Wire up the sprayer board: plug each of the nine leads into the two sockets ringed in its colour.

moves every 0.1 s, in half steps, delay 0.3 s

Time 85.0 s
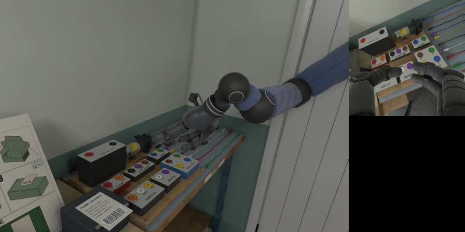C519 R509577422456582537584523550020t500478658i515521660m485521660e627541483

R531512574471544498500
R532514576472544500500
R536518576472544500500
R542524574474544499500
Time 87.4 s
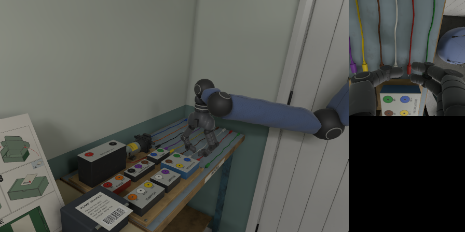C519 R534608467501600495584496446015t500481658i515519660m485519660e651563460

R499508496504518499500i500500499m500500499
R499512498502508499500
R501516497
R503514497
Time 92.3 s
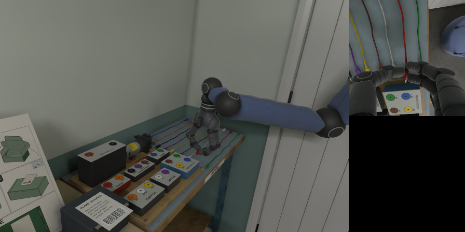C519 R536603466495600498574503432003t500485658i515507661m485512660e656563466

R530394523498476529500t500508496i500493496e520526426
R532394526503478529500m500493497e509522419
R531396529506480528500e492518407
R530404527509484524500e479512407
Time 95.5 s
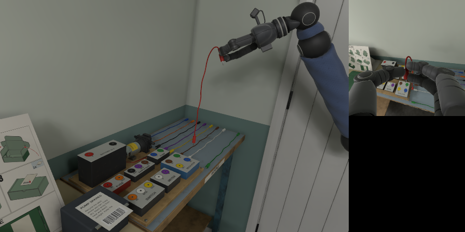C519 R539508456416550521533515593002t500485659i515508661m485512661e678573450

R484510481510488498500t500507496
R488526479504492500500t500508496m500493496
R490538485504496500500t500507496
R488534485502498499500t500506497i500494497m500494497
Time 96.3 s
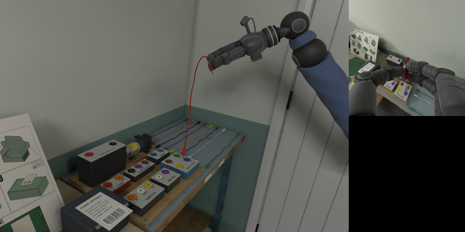C519 R529516445414550513514500599002t500485659i515507661m485512661e676575424

R423510451500494500500t500507496e445486519
R424516453500492500500i500493496e447492474
R426520447498492501500t500508495m500493496e452494459
R427526449498492501500e456494459
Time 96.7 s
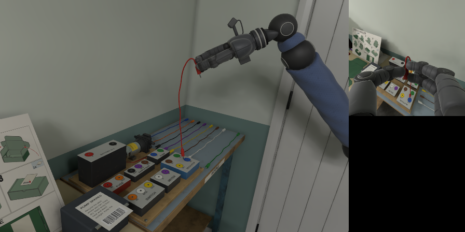C519 R517518439414550510511499599002t500485659i515507661m485512661e669573439

R428532453501492502500e462494457
R431540454501492502500
R431542456498494501500
R435548459500494500500
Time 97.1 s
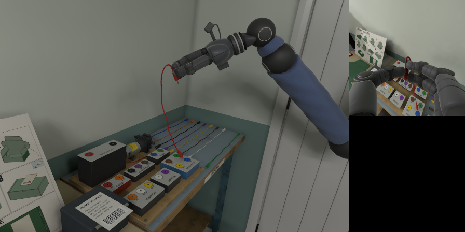C519 R500524429414550505506500600002t500485659i515507661m485512661e658570439

R437554460501492502500
R441558463501492502500e477494475
R443562464500494500500e478492481
R446566467498494501500e479492480
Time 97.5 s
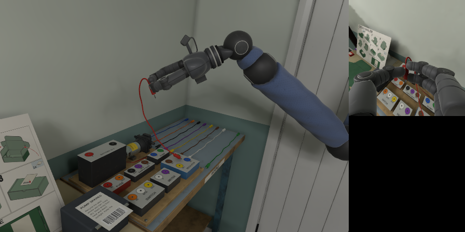C519 R484534420414550501501500600002t500485659i515507661m485512661e651569432

R451570468498492501500e482494481
R456576470500492500500
R459578473500492500500
R463580476500492500500
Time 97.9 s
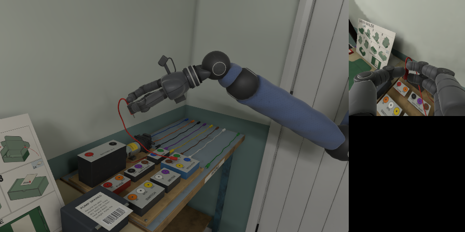C519 R471548413413550497496500600002t500485659i515507661m485512661e646567428

R466582479500494500500e485494495
R471584481500494500500e486494501
R477584485500492500500e487494499
R483578489e489494498
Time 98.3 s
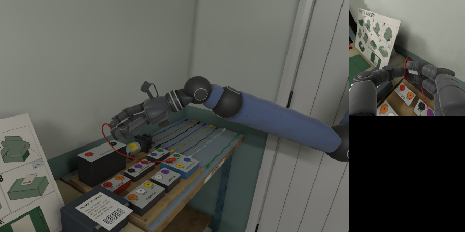C519 R461566407414550492490500600002t500485659i515507661m485512661e643566425

R488566492498494501500
R493548494
R499530496500498500500
R500514496t500507496
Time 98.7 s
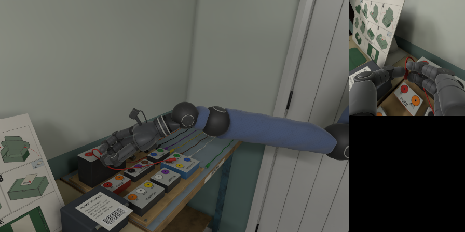C519 R455585404414550488486499599002t500485659i515507661m485512661e640565425

R501502497i500494496m500494497
hold
hold
hold
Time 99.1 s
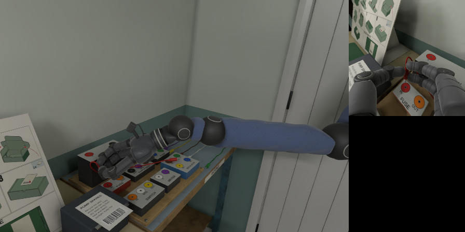C519 R454593404415550486484500599002t500485659i515507661m485512661e639565425

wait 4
R507518502t500506497i500495497m500495497
R511536502
R509530501t500505497m500495498
R502512499
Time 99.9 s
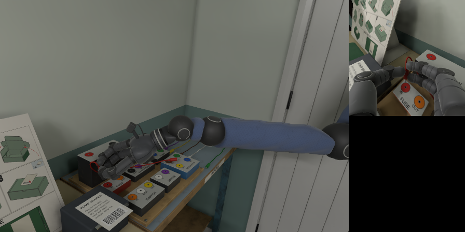C519 R454593404415550486484500599002t500485659i515507661m485512661e639565425

R499506498m500496498
R501504497
R506502498
R513500499
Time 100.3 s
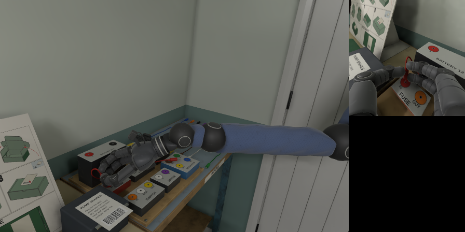C519 R455599404415550486484500599002t500485659i515507661m485512661e641565425

R515502500m500495498
R515504500t500506497m500495497
R515506501e507504512
R513510501m500495497e507504512
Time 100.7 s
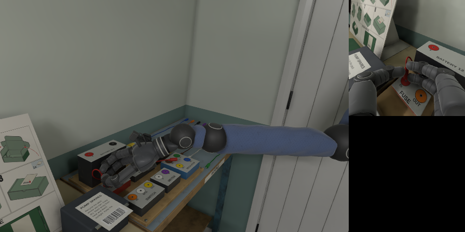C519 R456599404414550486484500599002t500485659i515507661m485512661e642565425

R514510503t500507496e508502505
R513508501501500497500i500494497
R508504499503500486500
R504500499504500473500
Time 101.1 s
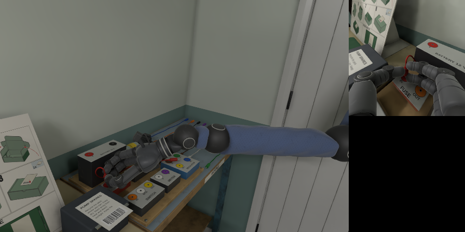C519 R458600405414550486484500599001t500484660i515508661m485508658e644567426

R502498499506500466500
R502498499508500465500
R502498499508500465500
R500498500505500464500
